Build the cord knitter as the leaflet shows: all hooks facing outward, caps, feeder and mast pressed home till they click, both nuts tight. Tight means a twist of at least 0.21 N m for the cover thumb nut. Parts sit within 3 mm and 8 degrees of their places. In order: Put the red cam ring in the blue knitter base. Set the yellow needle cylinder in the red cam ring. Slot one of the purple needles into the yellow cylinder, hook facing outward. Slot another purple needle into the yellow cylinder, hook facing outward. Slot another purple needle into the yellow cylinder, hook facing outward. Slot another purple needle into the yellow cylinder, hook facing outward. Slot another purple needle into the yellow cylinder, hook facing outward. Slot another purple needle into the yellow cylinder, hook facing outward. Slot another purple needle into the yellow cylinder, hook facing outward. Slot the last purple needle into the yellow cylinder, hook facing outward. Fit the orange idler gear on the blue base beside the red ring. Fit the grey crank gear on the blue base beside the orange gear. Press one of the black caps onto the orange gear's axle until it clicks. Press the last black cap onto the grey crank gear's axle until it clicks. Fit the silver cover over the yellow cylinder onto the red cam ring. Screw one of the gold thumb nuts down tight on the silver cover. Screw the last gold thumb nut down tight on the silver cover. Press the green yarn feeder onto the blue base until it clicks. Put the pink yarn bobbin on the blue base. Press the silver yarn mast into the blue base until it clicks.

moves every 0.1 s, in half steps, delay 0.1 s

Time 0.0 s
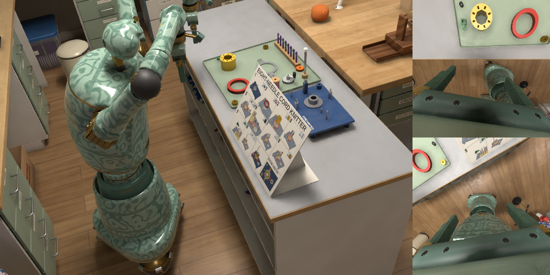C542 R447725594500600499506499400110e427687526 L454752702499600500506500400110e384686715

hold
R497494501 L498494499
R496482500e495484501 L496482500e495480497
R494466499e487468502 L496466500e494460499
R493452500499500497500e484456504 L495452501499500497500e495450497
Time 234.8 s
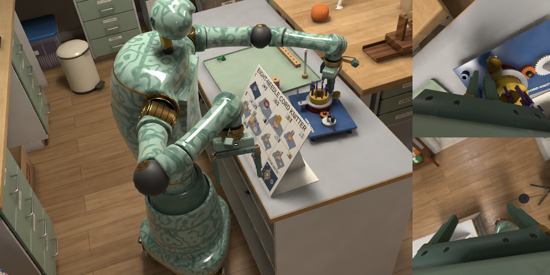C542 R491737466505591458401500488110e436698440 L591787621499600501431500427013e524728646

L500498500500612500500
L499498502500612500500
L497500501500612500500
L498500499500604500500
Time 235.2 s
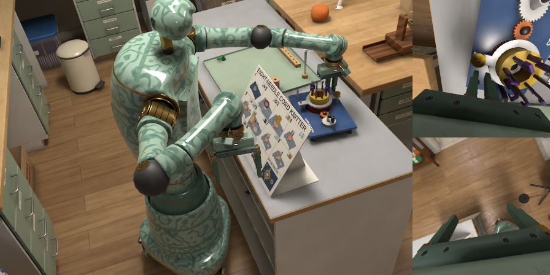C542 R491737466505591458401500488110e437698440 L591787621499600501400499505013e524729646

L500498500501564498500
L500498500501520498500
L499500502500504500500
hold
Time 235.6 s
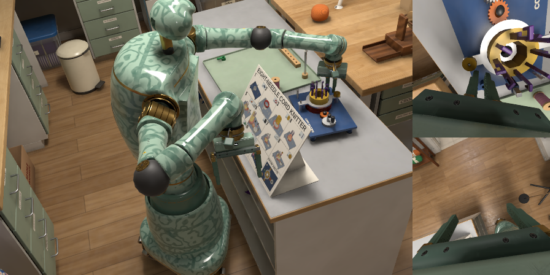C542 R491737466505591458401500488110e437698440 L591787621500600502406499534013e524730646

hold
L498498499500518500500
L498498499500534500500
L499500502500524500500
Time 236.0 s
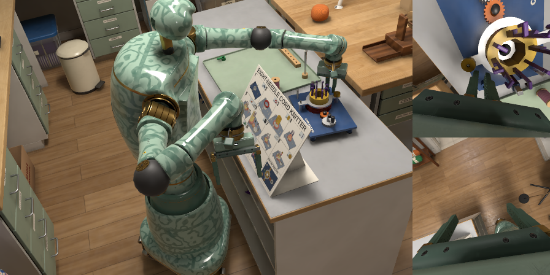C542 R491737466505591458401500488110e437698440 L591787621500600502411499546013e524730646

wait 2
L500498500
hold
L500498500500504500500
L500498500500520500500
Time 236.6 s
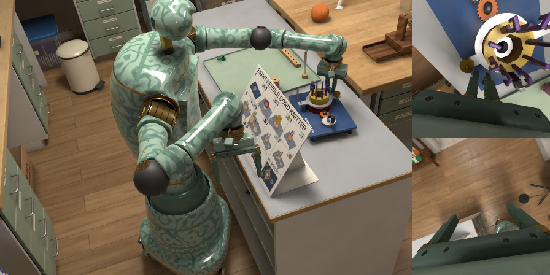C542 R491737466505591458401500488110e437698440 L591787621500600502413499549013e524730646

L498498499500534500500
L498500499500524500500
hold
L500498500498502499500
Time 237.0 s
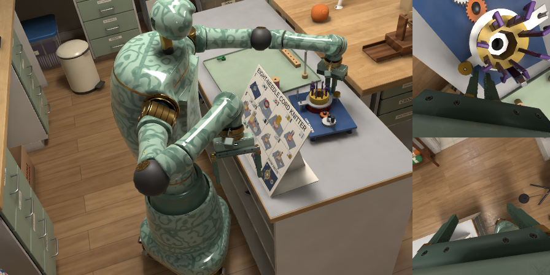C542 R491737466505591458401500488110e437698440 L591787621500600502422499563013e524730645

hold
L497500501500500500500
hold
L499498502500502500500
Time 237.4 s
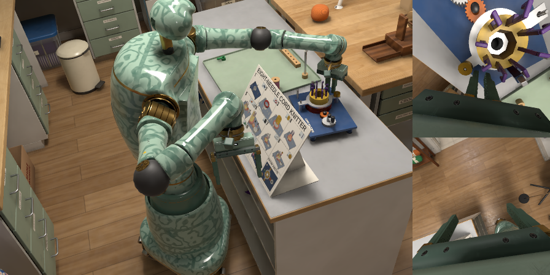C542 R491737466505591458401500488110e437698440 L591787621500600501423499564013e524731646

L500498500500518500500
L500498500500534500500
L500498500500526500500
hold
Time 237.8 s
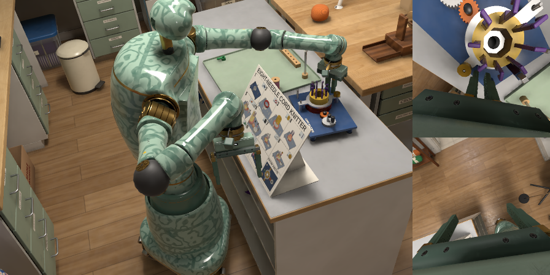C542 R491737466505591458401500488110e437698440 L591787621500600501434499575013e524731646

hold
L498500499500520500500
L498500499500536500500
L499500502500524500500e500494504
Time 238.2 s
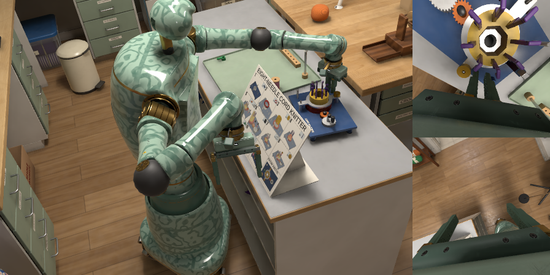C542 R491737466505591458401500488110e437698440 L591787621500600501443499582013e524731646

L499498502500508500500
hold
hold
L500500500500520500500
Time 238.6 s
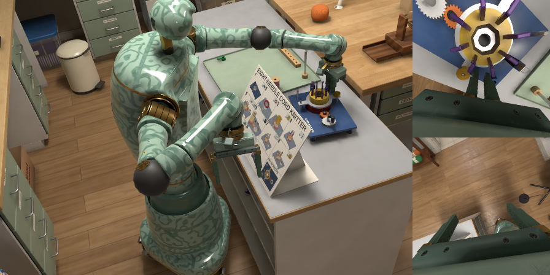C542 R491737466505591458401500488110e437698440 L591787621500600501449499586013e524730646

L500500500500536500500
L497500501500524500500
L497498501500508500500
hold
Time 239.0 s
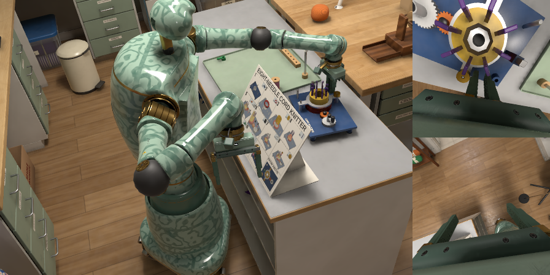C542 R491737466505591458401500488110e437698440 L591787621500600501464499593013e524730646

L500498500
L500500500500502500500
L500500500500518500500
L500498500500534500500
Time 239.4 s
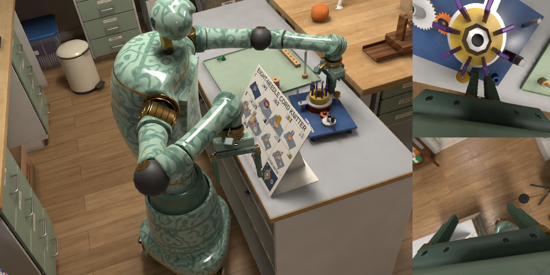C542 R491737466505591458401500488110e437698440 L591787621500600501467499595013e524730646

L498498499500526500500
hold
hold
hold
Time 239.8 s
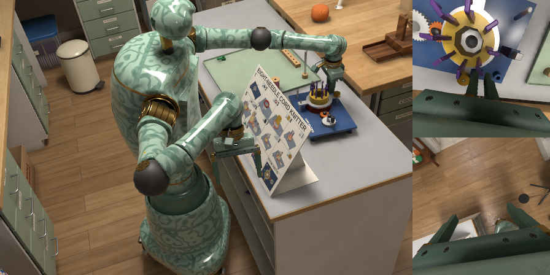C542 R491737466505591458401500488110e437698440 L591787621500600501482499598013e524731646

L499500502500518500500
L499500502500536500500
L500498500500526500500
hold
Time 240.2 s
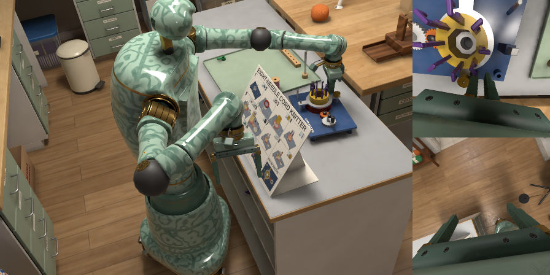C542 R491737466505591458401500488110e437698440 L591787621500600501498499600013e524731646

hold
hold
L499500502498520499500
L499500502498536499500
L500498500500526500500
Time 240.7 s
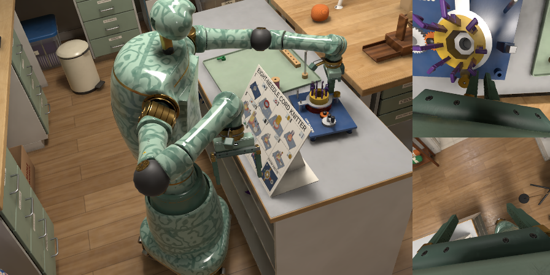C542 R491737466505591458401500488110e437698440 L591787621500600501509499600013e523731646

L498498499
hold
hold
L499500502500518500500
